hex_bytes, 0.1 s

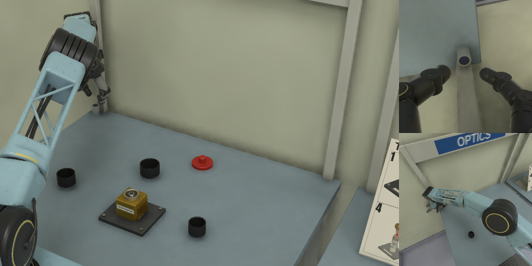R -342 984 1827, 7 98 20, -75 -8 65, 42, tips 0 -34 176, 30 125 157, 0 31 178, -30 125 156. Base. Camera 1063, 1 53 85, 100 -2 0

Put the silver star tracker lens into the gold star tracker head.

800800800800800800BA48008008008008008008008008008007F3800800800800
